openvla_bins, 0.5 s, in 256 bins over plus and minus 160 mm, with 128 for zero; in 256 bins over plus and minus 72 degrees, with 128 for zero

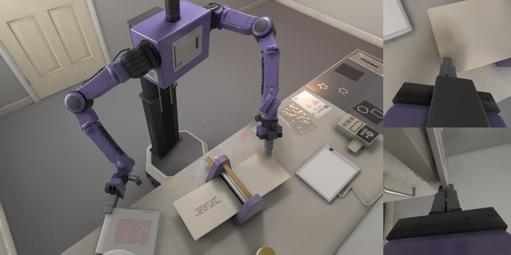R -324 331 970, -12 77 -63, -1 -63 -78, 8. L 334 107 1071, 7 94 33, -99 10 -7, 0. Camera 1832, 0 -63 -78

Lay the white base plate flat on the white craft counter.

128 131 132 128 128 128 0 128 128 128 128 128 128 0
